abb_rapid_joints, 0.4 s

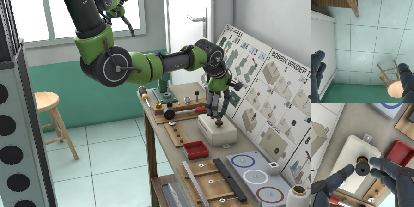R joints -24 9 78 10 -49 164, 530 0 107, -2 -1 -100, -81 -59 2, 27, tips 0 -23 146, 12 21 147, -12 22 147. L joints 62 32 63 -38 -112 -71, 284 730 223, 0 0 -100, -100 0 0, 126, tips 0 75 145, 12 -74 147, -12 -74 147. Torso joints 771. Base. Camera 123 -1092 689, 16 89 -42, 98 -20 -6
T_ROB_R: MoveAbsJ [-24.5,8.6,78.4,9.8,-48.9,164.4], vmax, fine, tool0;
T_ROB_R: g_MoveTo 27.1;
T_ROB_R: Set_thumb [0.0,-22.7,145.7];
T_ROB_R: Set_index [11.5,21.4,146.5];
T_ROB_R: Set_middle [-11.5,21.7,146.6];
T_ROB_L: MoveAbsJ [61.7,32.3,62.6,-37.5,-111.6,-70.7], vmax, fine, tool0;
T_ROB_L: g_MoveTo 126.1;
T_ROB_L: Set_thumb [0.0,75.2,145.4];
T_ROB_L: Set_index [11.5,-74.1,146.5];
T_ROB_L: Set_middle [-11.5,-74.1,146.5];
Set_torso [771.3];
Set_base [0.0,0.0,0.0];

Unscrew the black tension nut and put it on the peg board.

T_ROB_R: g_MoveTo 13.8;
T_ROB_R: Set_thumb [0.0,-18.7,145.8];
T_ROB_R: Set_index [11.5,13.1,146.5];
T_ROB_R: Set_middle [-11.5,14.2,146.9];
Set_base [-0.2,-0.1,0.0];
